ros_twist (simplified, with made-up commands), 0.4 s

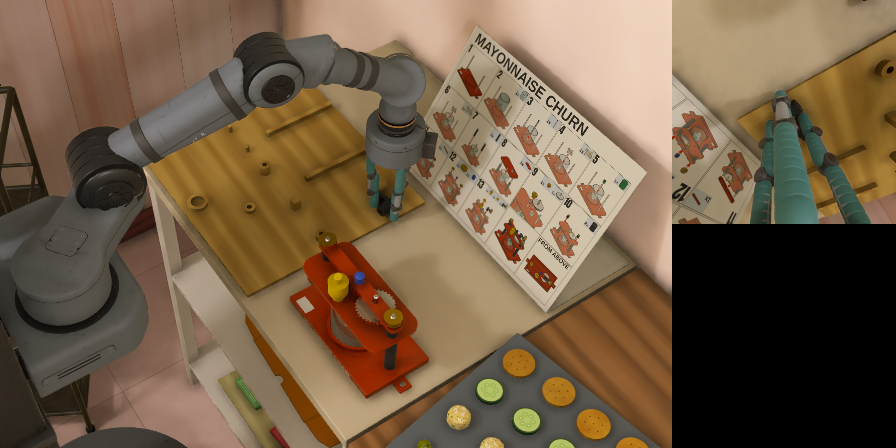R 651 -12 843, -2 0 -100, -97 -24 2, 39. Base. Camera -110 -977 2265, 35 53 -77, 83 -55 0

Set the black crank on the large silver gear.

twist: {linear: {x: 0.000, y: 0.001, z: -0.001}, angular: {x: 0.00, y: 0.00, z: 0.00}}
gripper: {position: 0.021}
cmd_vel: {linear: {x: 0.000, y: 0.000}, angular: {z: 0.000}}
